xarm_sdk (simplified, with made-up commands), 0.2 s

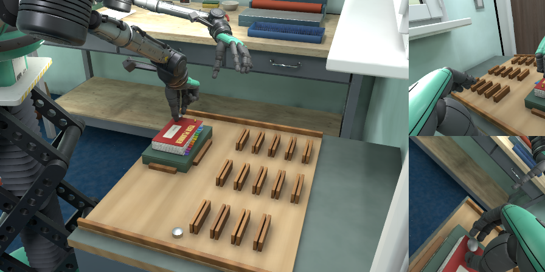R 427 -33 87, 1 3 -100, 25 97 3, 25, tips 15 27 124, 24 67 125, 6 67 126, -10 40 66, -21 39 59. L 573 128 137, -14 -61 -78, -55 71 -45, 96, tips 15 12 123, 21 -106 124, 4 -106 125, -13 -107 122, -28 -104 102. Base. Camera 446 -973 580, 5 86 -52, 100 -6 0
right.set_servo_cartesian([426.8, -32.6, 86.6, 178.0, 0.0, 165.4])
right.set_gripper_position(218)
right.move_thumb(15.0, 27.4, 124.0)
right.move_index(23.8, 67.0, 125.2)
right.move_middle(5.8, 67.2, 125.6)
right.move_ring(-9.8, 40.0, 65.7)
right.move_little(-21.4, 39.3, 59.2)
left.set_servo_cartesian([573.4, 128.1, 136.7, -150.1, -25.6, -156.3])
left.set_gripper_position(850)
left.move_thumb(15.1, 12.0, 123.1)
left.move_index(21.1, -105.7, 124.2)
left.move_middle(4.0, -106.2, 125.3)
left.move_ring(-12.5, -106.9, 121.6)
left.move_little(-28.1, -104.4, 102.2)
base.move(0.0, 0.0, 0.0)

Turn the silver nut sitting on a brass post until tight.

right.set_servo_cartesian([426.3, -32.0, 86.5, 178.0, -0.1, 169.9])
right.set_gripper_position(219)
right.move_thumb(15.2, 27.8, 124.0)
right.move_index(23.7, 67.0, 125.1)
right.move_middle(5.8, 66.1, 125.4)
right.move_ring(-9.9, 40.2, 65.2)
right.move_little(-20.9, 38.6, 58.7)
left.set_servo_cartesian([573.2, 128.6, 136.7, -150.0, -25.6, -156.3])
base.move(0.0, 0.2, 0.0)
